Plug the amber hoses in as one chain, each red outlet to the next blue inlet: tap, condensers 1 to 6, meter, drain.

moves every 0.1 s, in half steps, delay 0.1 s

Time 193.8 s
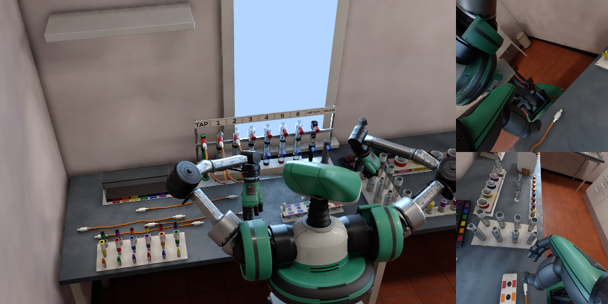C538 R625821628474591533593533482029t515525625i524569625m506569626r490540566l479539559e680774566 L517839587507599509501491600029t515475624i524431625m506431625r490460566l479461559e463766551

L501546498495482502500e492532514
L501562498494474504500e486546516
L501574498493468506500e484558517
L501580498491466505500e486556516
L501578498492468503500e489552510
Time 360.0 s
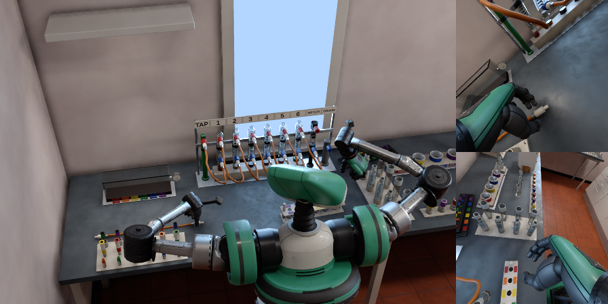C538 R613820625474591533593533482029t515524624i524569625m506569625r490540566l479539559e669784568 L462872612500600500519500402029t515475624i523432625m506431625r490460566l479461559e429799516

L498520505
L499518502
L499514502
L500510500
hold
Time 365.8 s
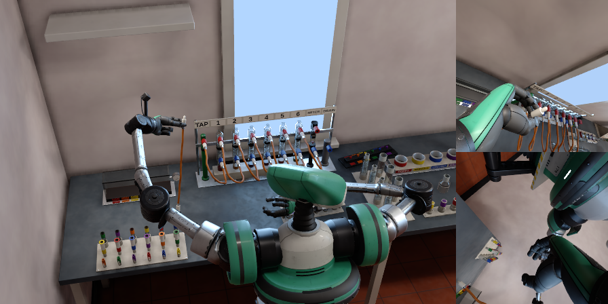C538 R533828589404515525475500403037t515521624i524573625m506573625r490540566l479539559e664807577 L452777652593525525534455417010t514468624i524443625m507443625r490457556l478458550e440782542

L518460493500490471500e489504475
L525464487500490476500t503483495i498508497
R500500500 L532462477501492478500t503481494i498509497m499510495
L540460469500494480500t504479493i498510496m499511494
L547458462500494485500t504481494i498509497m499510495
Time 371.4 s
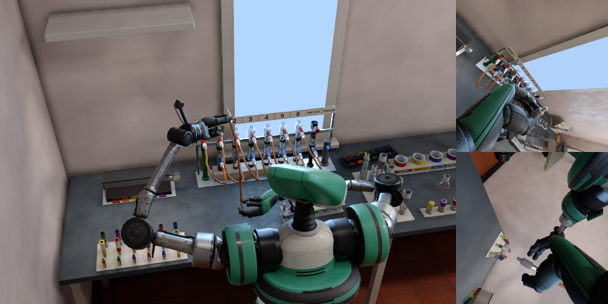C538 R511839598405521525474495404032t515523624i524570625m506570625r490540566l479539559e642814591 L497748614593496536528445421010t515468625i524443625m506443625r490457556l478458550e431785512

R498500499498500504500t500504500i500495500m500495500
Rt500504500i500495500m500495500
Rt500504500i500495500m500495500
Rt500504500i500495500m500495500
Rt500504500i500495500m500495500
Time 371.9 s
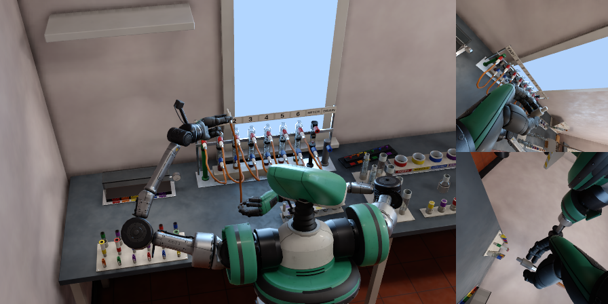C538 R511839598405519525474493404017t515530624i524562625m506562625r490540566l479539559e642815591 L497748614593496536528445421010t515468625i524443625m506443625r490457556l478458550e431785512

Rt499504500i500495500m500495500
Rt499500500i500499500m500495500
Rt500504499i499498499m500498499 Lt502484495i499507498m500510495
Rt501513496i499494498m500496497r500500498l500500499
R502498501502500501500t502518494i499492497m500494496r500500497l501500497
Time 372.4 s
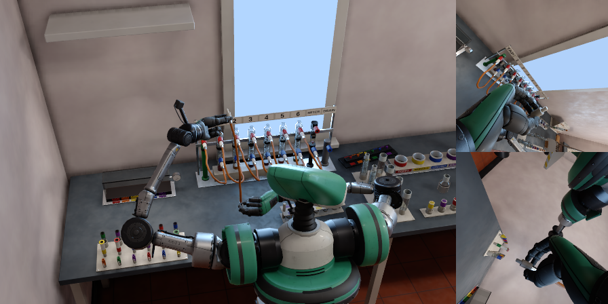C538 R511839598405519525474493404012t515531625i524559625m506558626r490540566l479539559e642815591 L497748614593496536528445421010t514468625i524443625m507443625r490457556l478458550e431785512

R503490503506496501500t502516495r500500497 L499492497498496499500e502490495
R504482506511492500500t502516495i498492497m499493497r500500497l501501497e498478505 L497480492496492498500
R507466510517488501500r500500497 L495464487492484499500
R511454514525482502500r500500497l500500498 L494456484488478501500
R512456518530480500500t502517494i498491497m500493497r500500497l500500498 L494456484487476501500
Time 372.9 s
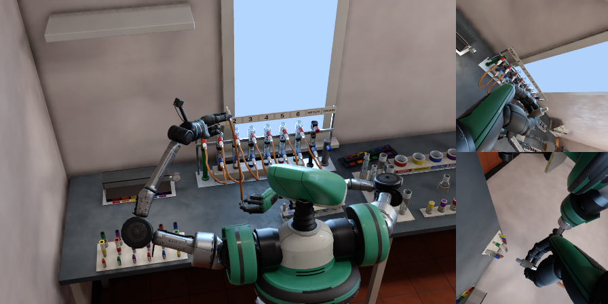C538 R512833600403516520480503402010t515533624i524558625m506557625r490540561l479540555e641810592 L496744613590497544534442426010t514468625i524443625m507443625r490457556l478458550e431781512

R513460521530478500500l500500498 L494462484487476501500t503483495e507480514
R511468520530478500500t502518494r500501497l500501498 L496474485487478501500t503484495m498510495e507484518
R511476520531478498500m499492497l500501498 L495486487484478502500e507484518
R511480520532478497500i499490496m499492496 L497492488484480502500e509480515
R512480518530478496500r499501499l500501499 L499496488485480504500t503483495e509480515
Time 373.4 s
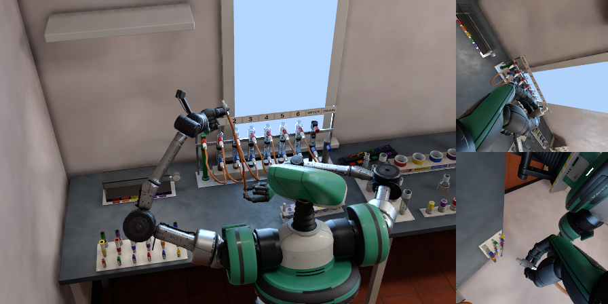C538 R515825604401513504500531405010t515533624i523559625m506557625r491541557l479541552e638802594 L494737609579505561548433443010t514468625i524443625m506443625r490457556l478458550e433776515

R512484518530478496500t502519493m500492496 L500500489485482504500t503484495e509482519
R511484520533480495500r499501499 L501504492483482503500
R511486520534480493500 L503510493482482505500
R511486520534480493500t502520493i498490496r500502499 L503512493482484505500
R511488520532480492500i497489496 L504514495482484505500
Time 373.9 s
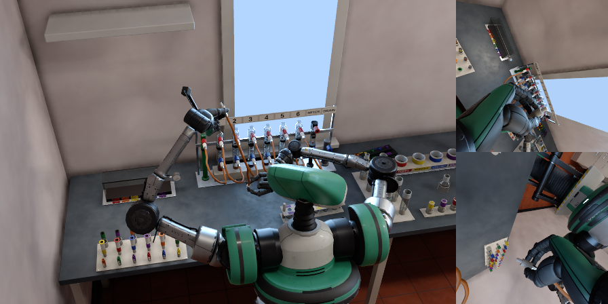C538 R518821609402519490519556420009t515533624i524558625m506557625r490542556l478541551e633794596 L493739607568518571559428462010t515468625i524443625m506444625r490457556l478458550e436771519

R511488520532480492500m500491496 L506516496482486505500e513484525
R510488522534480491500t502521492 L507518499482486505500e514486528
R510488522534482491500 L509520500482486507500
R511488520533482490500 L511522500482488507500
R513488521533482490500e485460495 L513524501482488507500
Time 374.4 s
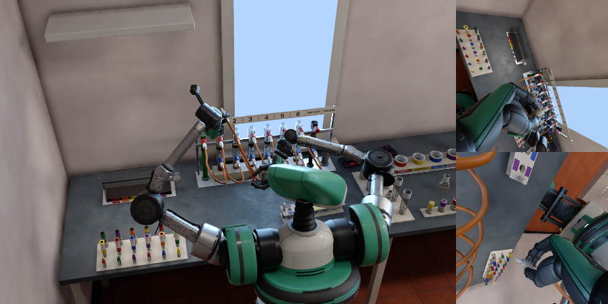C538 R521819614407531481537575445009t515534624i523559625m507557625r490543556l478541551e629787596 L495744607557533575566427482010t515468625i524443625m506444625r490457556l478458550e440766525

R513490521535484489500e487460494 L513528501481488509500
R510488522535484489500 L514528504481488509500
R510490522535484489500 L516532507479490508500
R511488525535486489500 L520534509479492508500
R514488524535486489500 L522536510478492510500e525476522
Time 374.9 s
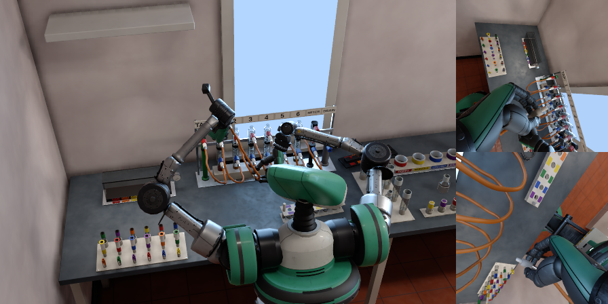C538 R524817620414546479551583477009t515534624i523559625m507557625r490543556l478541551e626779595 L498753608547550573572431502010t515468625i524443626m506444625r490457556l478458550e445761531

R512488523535486489500 L523536512480492511500e528474521
R512488523535488489500 L525538513480492511500
R513488525535488489500 L528542515479494513500
R514486528535488489500 L531544520477496512500
R514486528535488489500 L536546522477496512500
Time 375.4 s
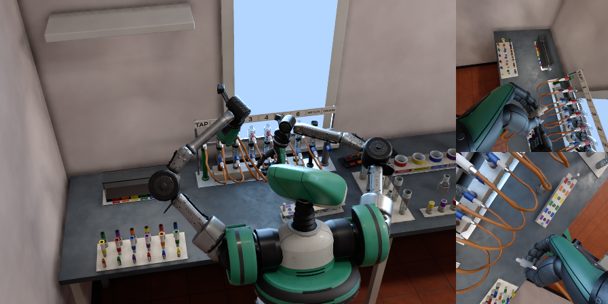C538 R528814627421560486560580510009t515534624i523559625m507557625r490543556l478541551e626772593 L504764612536568564578441519010t515468625i524443626m506444625r490457556l478458550e454756539

R513486530535488489500 L541548525478498514500
R513484530534488491500 L545550526478500516500t501484495i498508497m500508496e556480542
R512482532534490491500 L546552529478500514500e563476536
R512482532532490492500 L545550531480500515500e567476532
R509488524525492493500 L537540525484502512500t501483495e559482526
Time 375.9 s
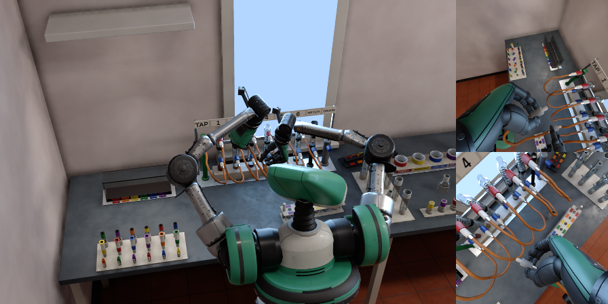C538 R532811635428570499564566540009t515534624i523559625m507558625r490543556l478541551e627767590 L515778618525583549585456531010t515468625i524443625m506444625r490457556l478458550e469751550

R506490516517496497500 L525526518490502509500t501484495e540490518
R504496506510498498500 L512512507
hold
hold
R500498500
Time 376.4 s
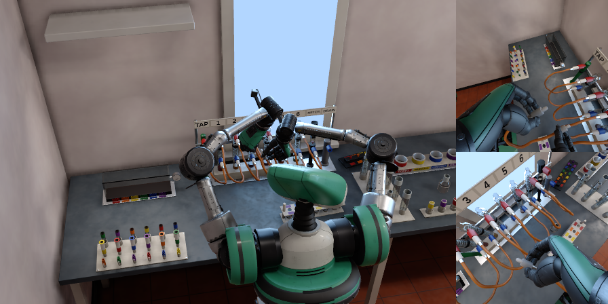C538 R533810638430571504564559549009t515534624i523558625m507558625r490543556l478541551e627766589 L520783621521588543587463532010t515468625i524443625m506444625r490457556l478458550e474750552

hold
B504494495
B510484487
B518472478
B524461471
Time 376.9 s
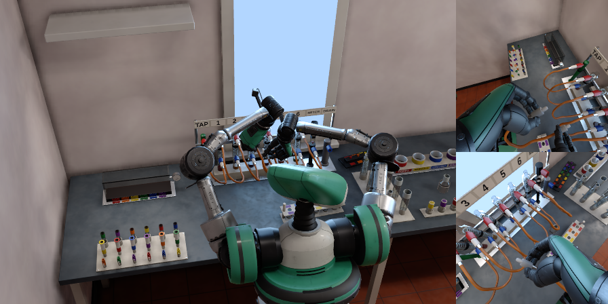C538 R538809641431572507565559547009t515534624i523558625m507558625r490543556l478541551e635766592 L525783624523587543588462530010t515468625i524443625m506444625r490457556l478458550e481750560

B529453464
B531448460
B532447459
Rt503520493m499490495 L500498496 B532448460
B529452463
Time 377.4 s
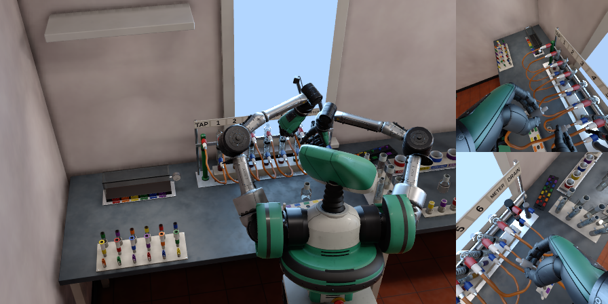C538 R583810663432571516571560538009t515534624i523558625m507558625r490543556l478541551e672766600 L567783648528588539591463518010t515468625i524443625m506444625r490457556l478458550e514750590

B525458468
B520467475
B514479483
B506491492
hold
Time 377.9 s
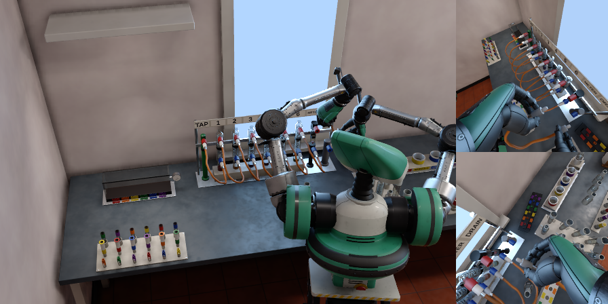C538 R615810674433571522574560531009t515534624i523558625m507557625r490543556l478541551e693766602 L598783660531588536593464509010t515468625i524443625m506444625r490457556l478458550e535750605

hold
hold
hold
hold
Lt500484495
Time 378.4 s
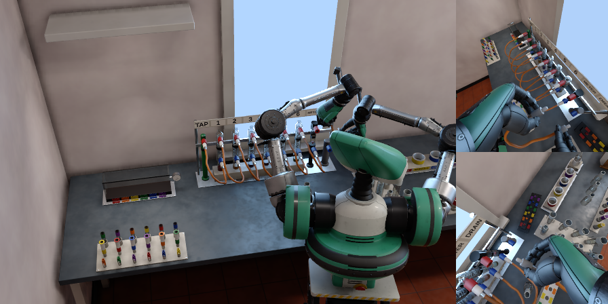C538 R613810673434571522574560531009t515534624i523558625m507557625r490543556l478541551e692766602 L596783660531588537592463509010t515468625i524443625m506444625r490457556l478458550e535750604

hold
hold
Ri499490497
hold
R500506500498500499500 L501504503498500499500
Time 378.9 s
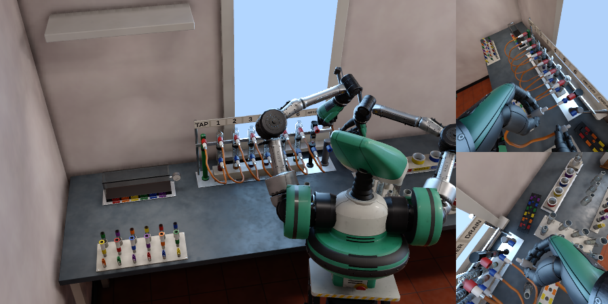C538 R613810673434571522574559531009t515534624i524558625m507557625r490543556l478541551e693766602 L596783660531588537592463509010t514468625i524443625m506444625r490457556l478458550e535750604

R500516500496500500500 L499516506496500500500
R499536502490502498500 L497534512490500498500
R499560506482502496500 L497558521482498496500e505518518
R499584508476502496500 L495578531476498494500e513518521
R500600509471504496500 L494592539472498494500
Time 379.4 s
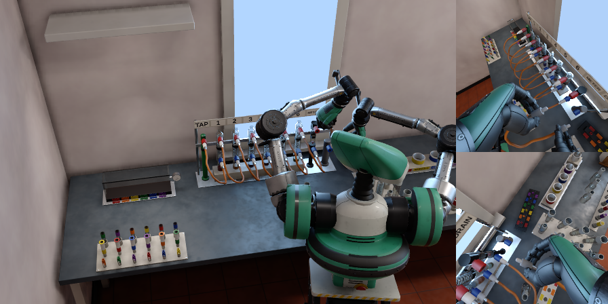C538 R613819674435574516575561524009t515534624i524558626m507557625r490543556l478541551e689771606 L596792663533590528592462514010t514468625i524443625m506444625r490457556l478458550e536753608

R499602513472504494500 L495596541472498494500
R496594518474502495500 L493592545474498495500t501483495i498508497
R496580524477502497500 L492576547478498495500t501481494i498510496m500509496
R494560528484502497500 L491556544484500497500t501479493m500510495
R495538526490500498500 L492538538490500498500t502478492i498511496
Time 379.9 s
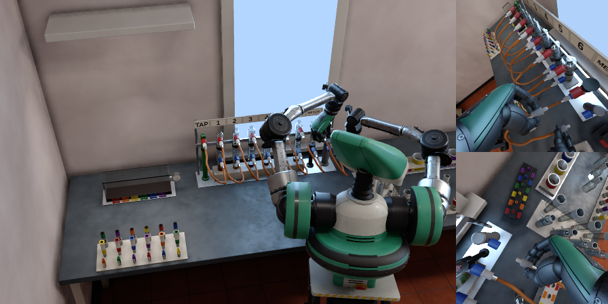C538 R613844678438578499578562508009t515534624i524558626m507557625r490543556l478541551e679784614 L595815674537593507590462524009t514468625i524444625m506444625r490457556l478458550e542766618

R496520520494500499500 L495522526494500499500
R497510512 L497510516t502480493i498509496m499509495
L499502506500500500500t501483495i498508497m499509496
Lt501485495i498507497m499508496
R500498500
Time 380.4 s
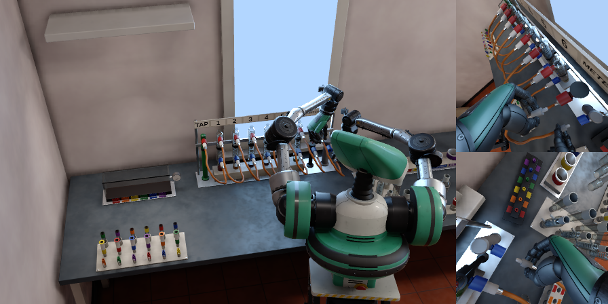C538 R612849682438579496578562505009t515534624i524558626m507557625r490543556l478541551e674787616 L594820679537593503589463525010t514468625i524444625m507443625r490457556l478458550e545769620

hold
hold
R499498506 L500500504500498500500
R497498512t504521493m498489495 L497500512500496500500
R496498520500502500500 L496500520500494500500
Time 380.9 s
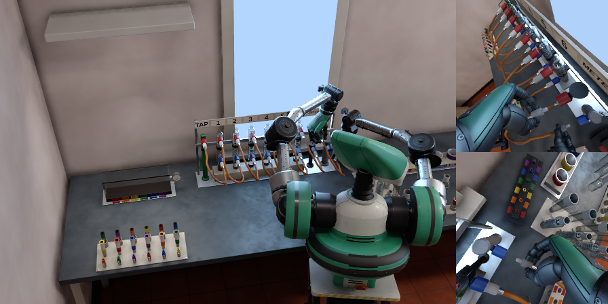C538 R612848684438579496578562505009t515534624i524558626m506557625r490543556l478541551e673787616 L594820681538593503589463527010t514468624i524444625m507444625r490457556l478458550e546770620

R493498525 L495500526502494501500
R496498524m500491495 L496502524502494501500
R496500518t502522492i497488496m501490495 L496502518t502484495
R496500514 L498500514
R498498510 L498498510
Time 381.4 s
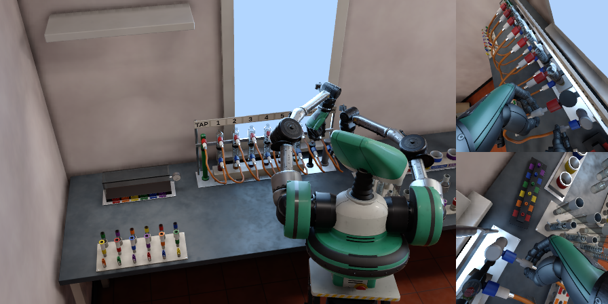C538 R611849689438579497578562505009t515534624i523558626m507557625r490543556l478541551e666789617 L592820686537593505588463530010t514468624i524444625m507444625r490457556l478458550e551772621

R497498507 L499498506
R499498506 L500498504
hold
L499500502
hold
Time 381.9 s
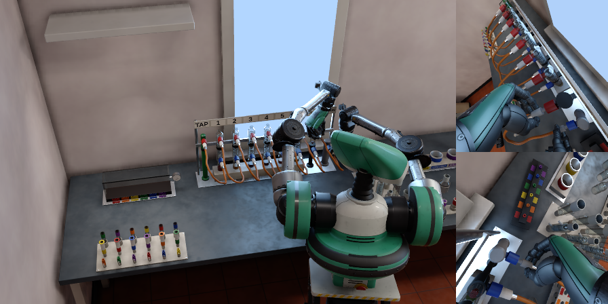C538 R611848691438579497579562505009t515534624i523558626m507558625r490543556l478541551e664790618 L592820687537593505588463530010t514468624i524443625m507444625r490457556l478458550e552773622

hold
Lt502483495i498508497
R499500502501500498500t504528488i498485494m498486493 Lt503477492i497511496m499511495l501500501
R498498505503502493500t506543476i496477489m498479488r500499501 L499498506499500506500t505465484i496518492m498517491r499500501
R496498509505502489500t508549468i495473486m498475484 L500498511499500513500t505462482i496519491m498518490
R493496512506502487500t509549468i494473486m499474484 L500498515498500514500t506460480i497520490m497520489
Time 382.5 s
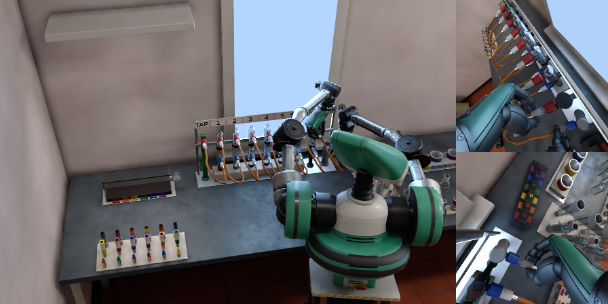C538 R611849691440580498580560505008t514534624i524558626m505557625r490543556l478541551e663790618 L592820688536593505589464530009t514468624i522444625m508444625r490457556l478458551e553773622

R494496515502502490500i494472486r500501499 L502500516500500511500t506455475i500521489m496521487r500500499
R495498515500500504500t509549467 L499502517502500496500t508451470i499524487m497523485
R495500517497500521500i494471485m498472483 L494504519504500480500t508451469i495526486m498525484l500500499
R496500520496500529500 L493504521506500472500
R496500520495500531500 L495504522508500471500
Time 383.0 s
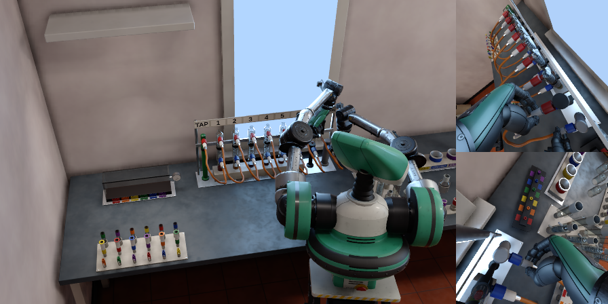C538 R610848693438579498579562504007t514536623i524559626m506558626r490543556l478541551e660792618 L592819689537593505588463530007t514466624i523443625m506444625r490457556l478458551e555775622

R494498519495500531500 L496504520508500471500t509451468i495526486m498524484
R495498517498500525500 L497502521507500475500
R492496514503500503500 L501500518502500496500
R490494513505498483500 L503498517499500517500
R490494513508498473500 L503498517497500527500
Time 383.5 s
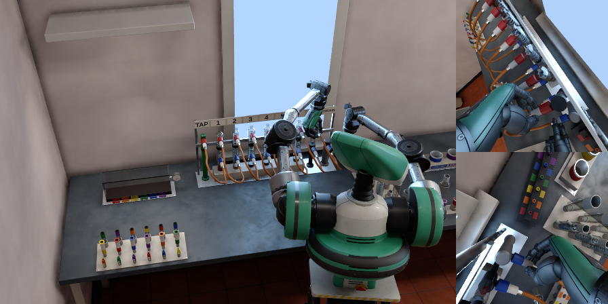C538 R610848694429570496570571502007t514538623i524560627m506560627r490543556l478541551e661794618 L592820690549587507583451529007t514465623i524442625m506442625r490457556l478458551e550775622

R492496514509500474500e461498500 L501500518497500527500
R492496514507500479500 L501498518498500523500
R494496515506500485500 L502498516501500518500
R494496515
R494496513503500497500
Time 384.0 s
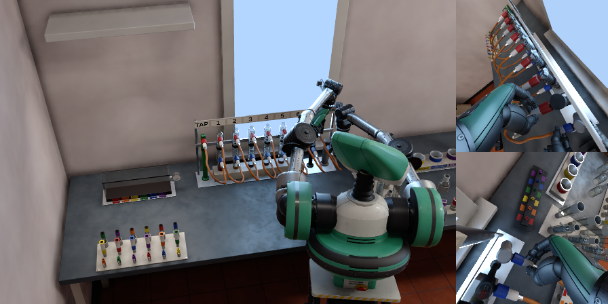C538 R609848694444583499582556505007t513538623i524560627m506560627r490543556l478541551e654793618 L592820690531595504590469530007t514463623i524441626m506441626r490457556l478458551e564778622

hold
R496498514502500501500
hold
hold
R499498508t509544472i494469485m498471482 L498500510t508457472i494527486m498526484
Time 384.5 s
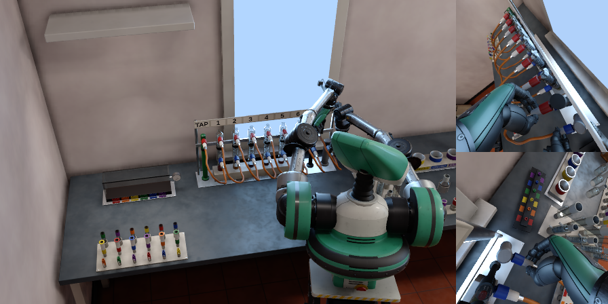C538 R609848694444583499583556504007t513538623i524560627m506560627r490543556l478541551e654793618 L592820691531595504590470530007t514463623i524441626m506441626r490457556l478458551e564778622

R498500504502500501500t507539478i495473488m498474485e516502503 L500500504500500500500t507462479i495523489m498523487
R500500500500500500500t506533484i496477490m499478488e517506501 L500500500t506468485i496519492m499520490
R501500498t505530486i495479491m498480489e514506502 L502500496t505472487i496517493m499518491
R501500498t504529487i493481492m499481490 Lt505472488i496518493
Rt503528488i492483493m497482491 Lt504473489i497517494m500517492
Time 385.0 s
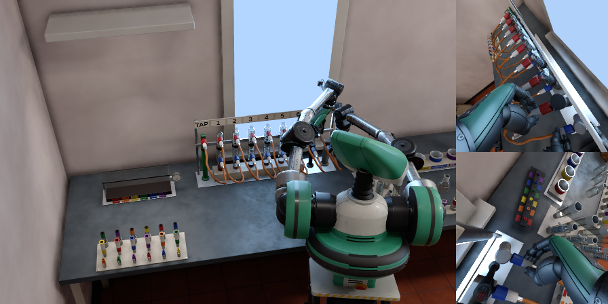C538 R610848693444583499583556504008t517535624i526559626m511559627r490543556l478541551e658794618 L592820690531595504590470530008t516465624i524441626m510442626r490457556l478458551e561776622

Rt501527489i495483494m495483492 Lt502475490i497516494m496516493
Rt502526490m496484492 L502500501t502475490
Rt503525490i497484494 Lt503476491i497514495m498515493
hold
Rt502519494i497488496m499488495 Lt502482494i498511496m499511495
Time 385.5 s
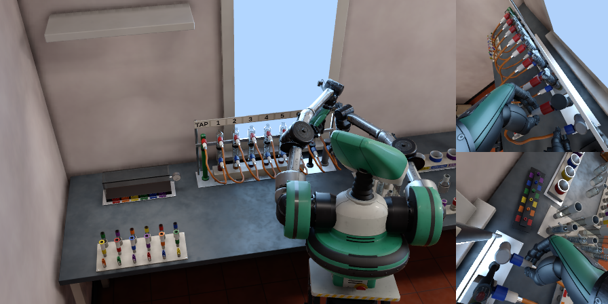C538 R610848693444583499583556504009t515535624i525559627m506558627r490543556l478541551e658794618 L592819690531595504590470530009t515466624i524442626m506442626r490457556l478458551e561776622

Rt501506498i499496499m500496498 Lt501494499i500504499m501504499
Rt501500500i500501500m501500500 Lt501500500i500499500m501499500
Rt500499500i500501500m501501500 Lt500501500i500499500m501499500
R498500499t500498500i500501500m500502500 Lt500501499i500498499m500498499
Rt500498499i500502499m500502499 Lt500502499i500498499m500498499
Rt500495500i500506499m500506499r500499501l500499501 Lt500505499i499494499m500494499r500501501l500501501
